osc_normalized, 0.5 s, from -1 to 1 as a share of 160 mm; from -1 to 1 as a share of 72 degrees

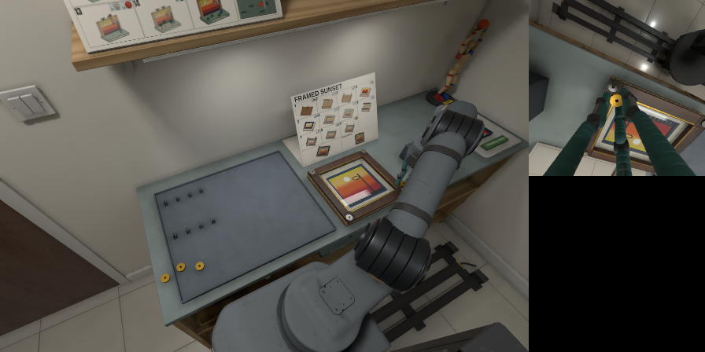R 309 -587 77, 0 1 -100, -92 40 0, 25. Base. Head -26 50. Camera 9 135 824, 58 -28 -77, -43 -90 0

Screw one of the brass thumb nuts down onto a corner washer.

[0.000, -0.015, -0.004, 0.000, 0.000, 0.000, 0.75, 0.000, 0.000, 0.000, 0.000, 0.000]
